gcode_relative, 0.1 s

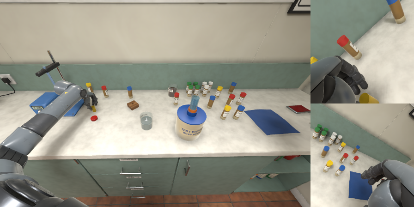R 520 -312 376, 0 0 -100, 100 0 0, 96, tips 17 -13 122, 29 106 123, 6 107 125, -18 107 121. L 540 631 44, 0 0 -100, -96 -28 0, 32, tips 17 -23 123, 26 -71 125, 6 -71 124, -13 -40 67. Head 21 39. Camera 131 31 543, 73 28 -62, 36 -93 0

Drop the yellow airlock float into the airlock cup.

T2 G91 G1 X0.1 Y0.1 Z-0.5 A0.0 B0.0 C0.0 S25.3
T2 M100 (index) -0.2 2.1 0.0
T2 M100 (middle) 0.0 1.9 0.0
